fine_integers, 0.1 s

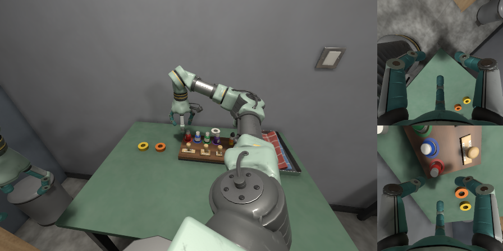R 391 -584 123, 1 -6 -100, 44 90 -5, 67, tips 0 -42 147, 36 21 147, -36 21 147. L 532 -42 184, 16 13 -98, 98 6 17, 67, tips 0 41 146, 36 -21 147, -36 -21 146. Base. Head -60 34. Camera 69 -80 535, 41 -71 -57, -87 -50 0
39133,-58404,12268,7046,30352,-830,6712,0,-4164,14669,3596,2072,14673,-3598,2072,14681,53238,-4159,18356,21126,22702,3199,6666,0,4122,14630,3570,-2074,14688,-3601,-2058,14629,0,0,0,-10518,6007

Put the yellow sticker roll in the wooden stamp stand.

43093,-55308,12535,4096,30911,-665,6733,0,-4173,14666,3604,2092,14664,-3607,2093,14673,53241,-4140,18319,21123,22700,3199,6703,0,4189,14635,3577,-2087,14682,-3614,-2076,14634,-5,-1,-3,-10516,6008
